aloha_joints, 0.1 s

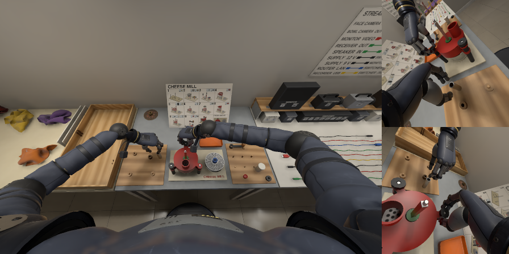R joints 55 27 -88 95 50 -42 13, 469 27 987, 0 1 -100, 47 88 1, 21, tips 15 30 124, 23 65 125, 6 67 125, -10 43 56, -22 42 51. L joints 24 49 -48 95 82 -56 -57, 442 201 963, 0 0 -100, -18 98 0, 29, tips 15 -24 124, 24 -69 125, 7 -69 125, -10 -40 66, -21 -39 60. Torso joints 924. Base. Head 0 54. Camera 123 0 1625, 58 0 -81, 0 -100 0
[0.427, 0.854, -0.829, 1.664, 1.434, -0.983, -1.001, 0.31, 0.015, -0.024, 0.124, 0.024, -0.069, 0.125, 0.007, -0.069, 0.125, -0.010, -0.040, 0.066, -0.021, -0.039, 0.060, 0.958, 0.463, -1.540, 1.654, 0.865, -0.739, 0.227, 0.22, 0.015, 0.030, 0.124, 0.023, 0.065, 0.125, 0.006, 0.067, 0.125, -0.010, 0.043, 0.056, -0.022, 0.042, 0.051, 0.924, 0.000, 0.000, 0.000, 0.000, 0.948]

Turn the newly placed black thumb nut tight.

[0.428, 0.853, -0.830, 1.664, 1.431, -0.983, -0.998, 0.31, 0.015, -0.024, 0.124, 0.024, -0.069, 0.125, 0.007, -0.069, 0.125, -0.010, -0.040, 0.067, -0.021, -0.039, 0.059, 0.811, 0.433, -1.415, 1.735, 0.469, -0.964, 0.701, 0.06, 0.016, 0.041, 0.121, 0.022, 0.059, 0.123, 0.006, 0.059, 0.122, -0.010, 0.043, 0.056, -0.022, 0.042, 0.051, 0.924, 0.000, 0.000, 0.000, -0.001, 0.948]
